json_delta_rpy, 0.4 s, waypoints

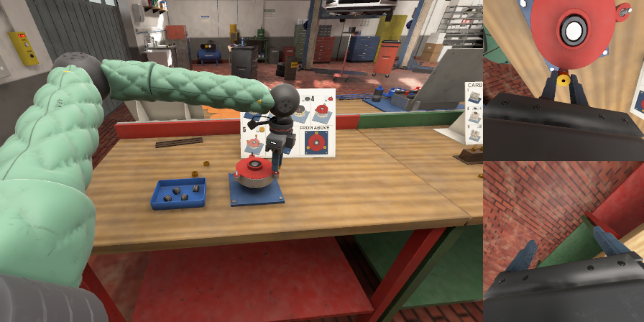R 660 -560 223, 0 0 -100, 0 100 0, 110. L 691 242 122, 0 0 -100, 100 8 0, 24. Head 31 32. Camera 138 44 504, 72 43 -54, 51 -86 -1

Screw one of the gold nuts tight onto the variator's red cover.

{"right": {"position": {"x": 0.0, "y": 0.1, "z": 0.0}, "rotation": {"roll": -0.1, "pitch": 0.0, "yaw": 0.0}}, "left": {"position": {"x": -0.1, "y": 0.2, "z": -8.7}, "grip": 0.00}, "head": {"pan": -0.1, "tilt": 0.0}}
